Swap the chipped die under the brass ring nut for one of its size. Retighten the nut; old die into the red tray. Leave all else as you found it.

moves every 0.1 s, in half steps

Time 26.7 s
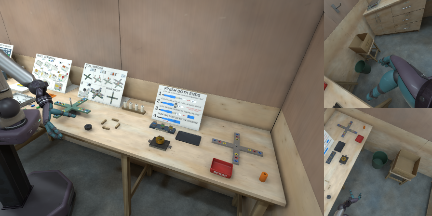C530 R396634435584554501479535408096t515488623i521606624m504606625r487607622l472604602e284557484

hold
R499498498
R499492498e500492500
R499482498e500482500
R500470500e500470500
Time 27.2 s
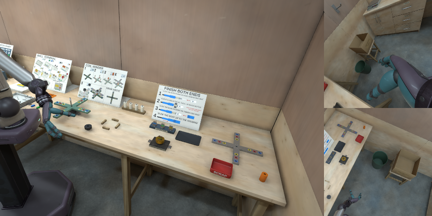C530 R396632435584554501479535408096t515488623i521606624m504606625r487607622l472604602e283556484

R500460500e500460500
R500452500e498452501
R497442499e496448502
R497434499e492446502
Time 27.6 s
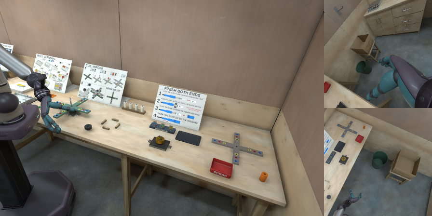C530 R396624435584554501479535408096t515488623i521606624m504606625r487607622l472604602e283549484

R499436498e496446500
R500440500e498446501
R500446500e500446500
R499446498e500446500
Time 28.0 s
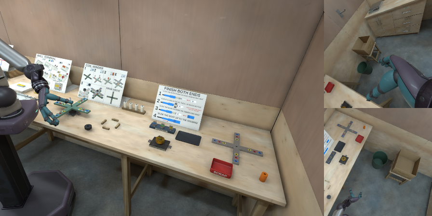C530 R396614435584554501479535408096t515488623i521606624m504606625r487607622l472604602e283539484

R499446498e500446500
R499448498e500446500
R500446500e500448500
R498448501e500448500
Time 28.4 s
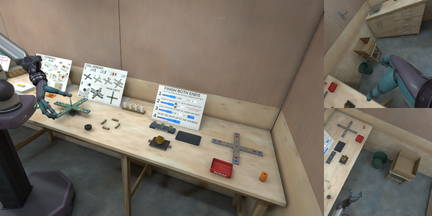C530 R396605435584554501479535408096t515488623i521606624m504606625r487607622l472604602e283530484

R497448499e500448500
R497446499e500446500
R499446498e502446499
R500444500e500446500
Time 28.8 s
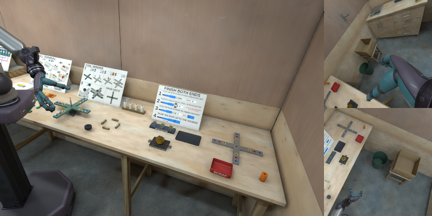C530 R396595435584554501479535408096t515488623i521606624m504606625r487607622l472604602e282521484

R499448498e502446499
R499446498e500446500
R499448498e502446499
R500446500e500446500
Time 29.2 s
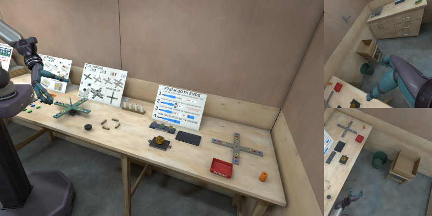C530 R396586435584554501479535408096t515488623i521606624m504606625r487607622l472604602e283512484

R500446500e500446500
R500446500e500446500
R499448498e500446500
R499446498e500448500
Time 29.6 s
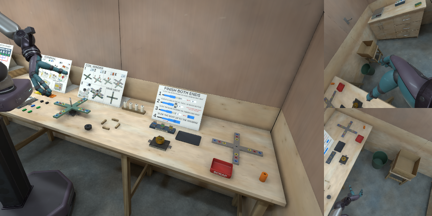C530 R396577435584554501479535408096t515488623i521606624m504606625r487607622l472604602e283503484

R497448499e500448500
R497446499e500448500
R497446499e500446500
R499446498e500446500
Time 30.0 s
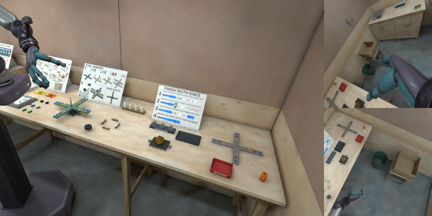C530 R396568435584554501479535408096t515488623i521606624m504606625r487607622l472604602e282494484

R499450498e502446499
R499456498e506446499
R500464500e508450498
R500474500e506464499
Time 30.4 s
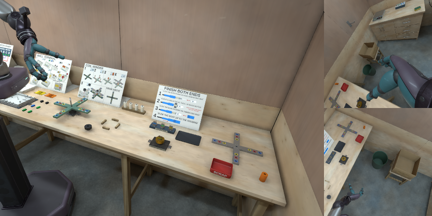C530 R396561435584554501479535408096t515488623i521606624m504606625r487607622l472604602e283485484

R500484500e502480499
hold
hold
hold
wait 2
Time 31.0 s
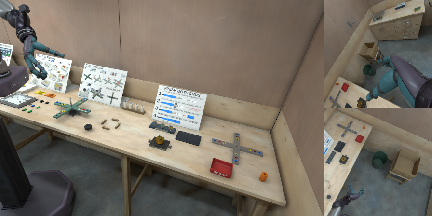C530 R396560435584554501479535408096t515488623i521606624m504606625r487607622l472604602e284482484

Rr500497501
Ri501500500m501500500r500476499l501488505
Ri502500500m502500500r501442481l504457504
Ri502500500r502440455l507437480
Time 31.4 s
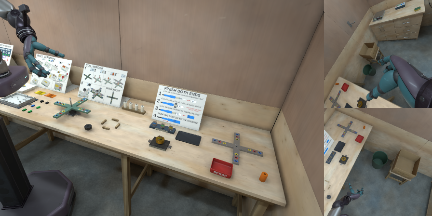C530 R396560435584554501479535408096t515488623i522605624m505606625r487562613l474575609e284482484

Rr503462450l506450456
Rl503478458
Rr501499489l500498476
Rr500500498l500501494
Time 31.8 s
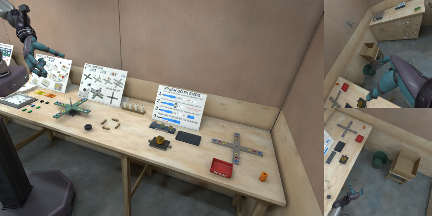C530 R396560435584554501479535408096t515488623i523606624m506606625r490539570l478538562e284482484

R499500498r500501496l500501496
R498504496499500503500
R498514495498500505500r500500498
R496526491494500511500r500500499
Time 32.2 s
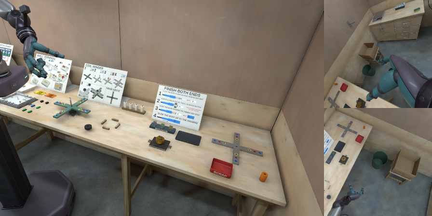C530 R396561434583555501479534408096t515488623i523606624m506606625r490540567l478539560e284482484

R494540487490500518500
R492552482487500526500
R488566479484500532500
R487574475479498536500
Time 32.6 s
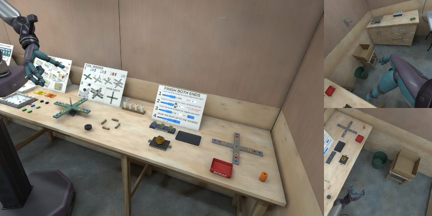C530 R394571431574567496475523406096t515488623i523606624m506606625r490540567l478539560e291482481

R485582472474496540500
R483586468472494544500
R482590466466494546500
R482590466463490548500
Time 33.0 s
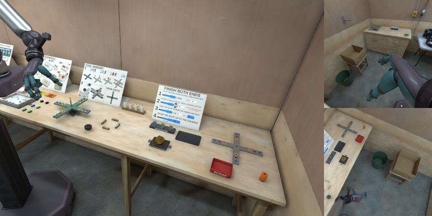C530 R391586426555582485475499403096t515488623i523606624m506606625r490540567l478539560e305483477

R486588469460486547500
R489584472457480546500
R496582477455476545500e620546474
R502582486453470541500e622556473
